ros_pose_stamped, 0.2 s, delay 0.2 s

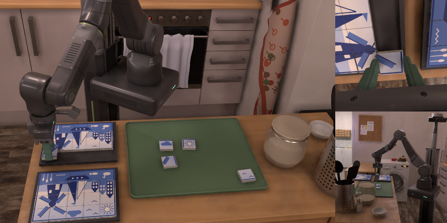R 39 -575 40, 0 0 -100, 54 -84 0, 41. Base. Camera 659 -1194 825, -30 74 -60, 91 41 6
pose: {position: {x: 0.0392, y: -0.5746, z: 0.0399}, orientation: {x: -0.960, y: -0.279, z: 0.000, w: 0.001}}
gripper: {position: 0.0411}
base: {forward: 0.0000, left: 0.0000, turn_left: 0.000}

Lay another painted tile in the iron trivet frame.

pose: {position: {x: 0.0365, y: -0.5733, z: 0.0318}, orientation: {x: -0.960, y: -0.280, z: 0.000, w: 0.000}}
gripper: {position: 0.0371}
base: {forward: -0.0001, left: -0.0001, turn_left: 0.000}
